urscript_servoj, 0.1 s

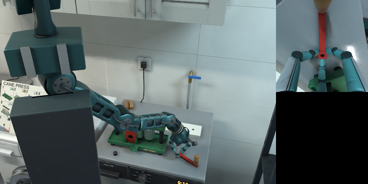R joints 70 35 39 -18 -36 -153, 239 -510 864, 0 0 -100, -5 100 0, 21, tips 0 -18 151, 18 10 152, -15 9 151. Torso joints 828. Base. Camera -782 -109 1929, 83 -16 -54, -20 -98 -2
servoj([1.2303, 0.6118, 0.6739, -0.3167, -0.6338, -2.6637])
rq_move(219)
set_thumb([0.000, -0.018, 0.151])
set_index([0.018, 0.010, 0.152])
set_middle([-0.015, 0.009, 0.151])
set_torso([0.828])
set_base([0.000, 0.000, 0.0000])

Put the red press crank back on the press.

servoj([1.2308, 0.6106, 0.6775, -0.3132, -0.6352, -2.6668])
rq_move(245)
set_thumb([0.000, 0.010, 0.133])
set_index([-0.017, -0.011, 0.124])
set_middle([0.017, -0.010, 0.125])
set_base([0.000, 0.000, 0.0007])
